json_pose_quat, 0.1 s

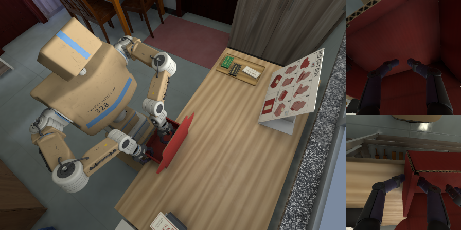R 401 -129 34, 23 8 -97, -4 100 7, 4, tips 0 -2 144, 0 18 144. L 441 23 37, 21 -8 -97, 34 94 -1, 17, tips 0 17 146, 0 -17 147. Base. Camera 701 -179 962, -32 33 -89, 83 54 -10
{"right": {"position": [0.401, -0.129, 0.034], "rotation": [0.116, -0.018, 0.992, 0.036], "gripper": 0.004, "thumb": [0.000, -0.002, 0.144], "index": [0.000, 0.018, 0.144]}, "left": {"position": [0.441, 0.023, 0.037], "rotation": [0.111, 0.174, 0.978, -0.023], "gripper": 0.017, "thumb": [0.000, 0.017, 0.146], "index": [0.000, -0.017, 0.147]}, "base": [0.000, 0.000, 0.000]}

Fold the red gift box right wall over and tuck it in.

{"right": {"position": [0.400, -0.128, 0.035], "rotation": [0.174, -0.025, 0.982, 0.063], "gripper": 0.000, "thumb": [0.000, 0.006, 0.140], "index": [0.000, 0.010, 0.142]}, "left": {"position": [0.440, 0.012, 0.055], "rotation": [0.148, 0.264, 0.952, -0.057], "gripper": 0.007, "thumb": [0.000, 0.013, 0.145], "index": [0.000, -0.013, 0.145]}}
